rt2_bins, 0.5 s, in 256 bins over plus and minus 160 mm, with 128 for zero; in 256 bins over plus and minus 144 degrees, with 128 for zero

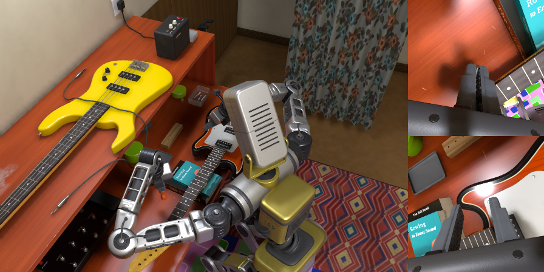R 422 -127 172, 48 24 -84, 10 -97 -23, 34. L 336 219 148, 1 -13 -99, -49 -87 11, 3. Base. Camera -418 699 1368, 50 -47 -73, -71 -71 -3

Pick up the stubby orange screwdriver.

0 115 132 152 141 133 128 175 129 54 154 126 139 159 254 128 128 128
